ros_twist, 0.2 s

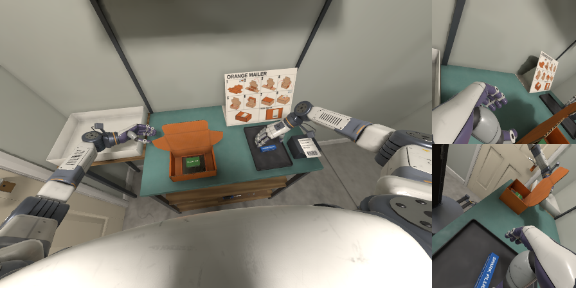R 485 -351 932, 0 1 -100, -5 100 1, 96, tips 15 -16 121, 21 109 123, 4 110 123, -13 110 120, -28 105 102. L 579 244 990, -26 -89 -38, -96 25 9, 50, tips 15 -14 124, 21 -79 126, 4 -80 125, -12 -80 122, -28 -82 109. Base. Head -9 57. Camera 119 -11 1568, 53 -8 -84, -15 -99 0

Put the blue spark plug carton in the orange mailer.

right_twist: {linear: {x: 0.006, y: -0.021, z: -0.003}, angular: {x: 0.00, y: 0.00, z: 0.00}}
right_gripper: {position: 0.096}
right_thumb: {thumb_x: 0.000, thumb_y: 0.000, thumb_z: 0.000}
right_index: {index_x: 0.000, index_y: 0.000, index_z: 0.000}
right_middle: {middle_x: 0.000, middle_y: 0.000, middle_z: 0.000}
right_ring: {ring_x: 0.000, ring_y: 0.000, ring_z: 0.000}
right_little: {little_x: 0.000, little_y: 0.000, little_z: 0.000}
left_twist: {linear: {x: 0.000, y: 0.000, z: 0.000}, angular: {x: 0.00, y: 0.00, z: 0.00}}
left_gripper: {position: 0.050}
left_thumb: {thumb_x: 0.000, thumb_y: 0.000, thumb_z: 0.000}
left_index: {index_x: 0.000, index_y: 0.000, index_z: 0.000}
left_middle: {middle_x: 0.000, middle_y: 0.000, middle_z: 0.000}
left_ring: {ring_x: 0.000, ring_y: 0.000, ring_z: 0.000}
left_little: {little_x: 0.000, little_y: 0.000, little_z: 0.000}
cmd_vel: {linear: {x: 0.000, y: 0.000}, angular: {z: 0.00}}
head: {pan: 0.00, tilt: 0.00}
